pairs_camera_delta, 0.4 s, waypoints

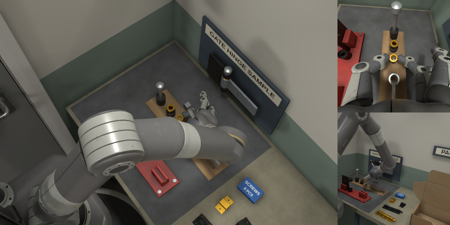R 40 20 1283, -40 -23 89, 81 -54 22, 19, tips 0 -23 176, 30 102 173, 0 20 178, -30 108 170. Camera 1227, -1 -44 -90

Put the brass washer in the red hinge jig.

position x=-46 y=+27 z=-45 rotation rx=+0.0 ry=-0.2 rz=+0.0 grip=-15 thumb thumb_x=+0 thumb_y=+3 thumb_z=-1 index index_x=+0 index_y=+7 index_z=-4 middle middle_x=+0 middle_y=-4 middle_z=-1 ring ring_x=+0 ring_y=+1 ring_z=-1
